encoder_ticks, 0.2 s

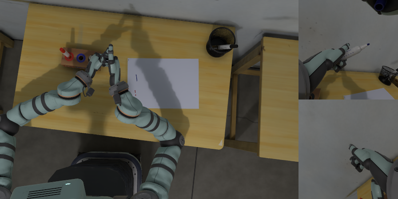R joints 54 27 -12 124 34 -66 145, 589 -62 363, 43 88 19, 90 -41 -11, 0, tips 46 84 65, 19 40 48, 4 38 45. L joints 68 25 -45 99 27 -51 120, 611 -110 193, 21 -88 -43, -97 -12 -22, 0, tips 54 -81 66, 19 -35 49, 4 -37 46. Torso joints 147. Base. Camera 362 -246 1398, 9 1 -100, 3 -100 0
2663,2360,1910,3461,2433,1295,3702,0,46,84,65,19,40,48,4,38,45,2819,2338,1534,3170,2353,1467,3409,0,54,-81,66,19,-35,49,4,-37,46,147,0,0,2048

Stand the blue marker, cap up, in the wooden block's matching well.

2663,2359,1910,3462,2432,1294,3703,0,46,84,65,19,43,46,4,43,43,2687,2231,1634,3203,2214,1522,3513,0,54,-81,67,19,-38,47,4,-42,43,147,0,0,2048
